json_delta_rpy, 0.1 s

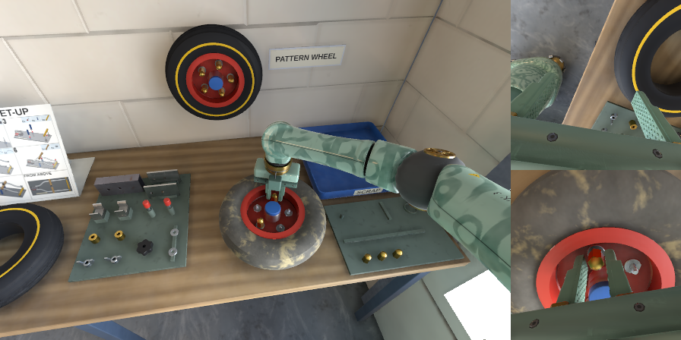R 527 -131 105, 0 0 -100, -34 -94 0, 24. L 317 554 200, -1 0 -100, 98 18 -1, 96. Base. Head -9 47. Camera 111 -12 674, 67 -10 -73, -15 -99 0

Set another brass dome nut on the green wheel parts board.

{"right": {"rotation": {"roll": -0.1, "pitch": 0.1, "yaw": -12.2}}}
